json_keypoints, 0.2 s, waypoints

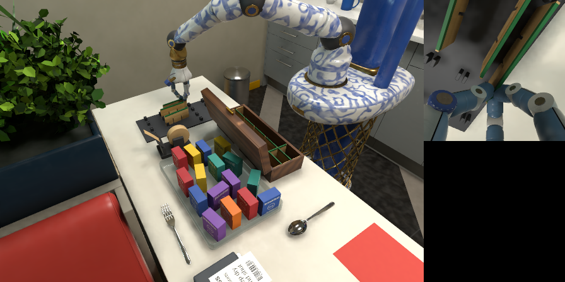R 520 -354 64, 1 0 -100, 1 -100 0, 0, tips 0 -9 146, 5 4 146, -6 4 146. Base. Camera 905 584 674, -36 -66 -66, -86 51 -4
{"arm": {"points": [519.3, -353.5, 184.3, 520.0, -344.0, 64.2, 520.1, -364.0, 64.3], "thumb": [0.0, -8.8, 146.3], "index": [4.6, 4.4, 145.6], "middle": [-5.9, 4.3, 145.9]}, "base": [0.0, 0.0, 0.000]}

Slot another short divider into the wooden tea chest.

{"arm": {"points": [519.4, -353.5, 200.0, 520.0, -333.6, 79.9, 520.2, -374.4, 80.1], "thumb": [0.0, 12.5, 133.0], "index": [-19.2, -11.2, 126.5], "middle": [17.4, -10.3, 126.9]}, "base": [0.0, -0.1, 0.000]}
